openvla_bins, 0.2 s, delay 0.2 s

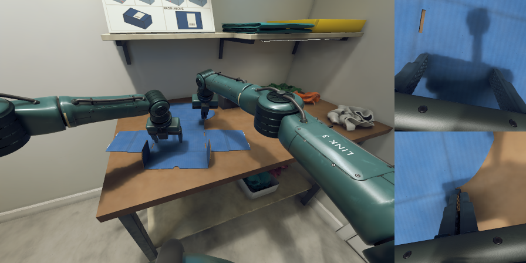R 33 -77 701, 0 56 83, 100 -1 1, 3. L -119 34 587, 0 55 83, 100 0 0, 89. Base. Head -9 36. Camera 392, 0 -81 -59

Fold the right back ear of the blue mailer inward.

128 125 116 131 126 128 10 127 133 131 128 128 128 207 128 128 128 128 128
